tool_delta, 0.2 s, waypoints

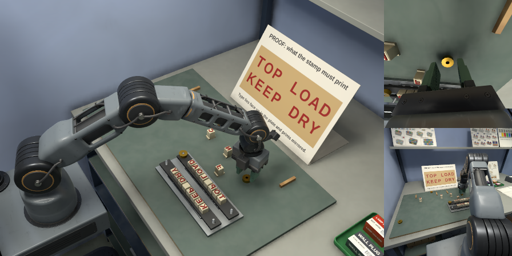R 166 1016 883, 0 100 1, 76 1 -64, 39. Base. Camera 1070, 0 69 73, 100 0 0

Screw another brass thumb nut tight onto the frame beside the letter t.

R500500517500500500500 B500500500
